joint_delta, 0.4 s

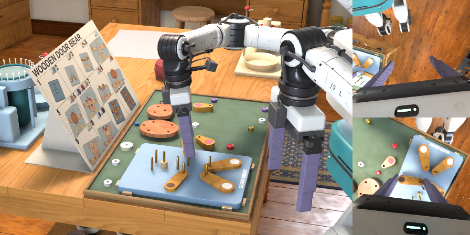R joints 84 51 -77 99 -84 103 -119, 435 -256 872, -16 4 -99, 20 98 0, 90. L joints 115 46 -83 115 117 -104 74, 357 178 1020, 0 0 -100, 0 100 0, 128. Torso joints 275. Camera 750 1000 1601, -19 -87 -45, -98 21 1

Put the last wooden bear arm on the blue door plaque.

R496501499501497496499487
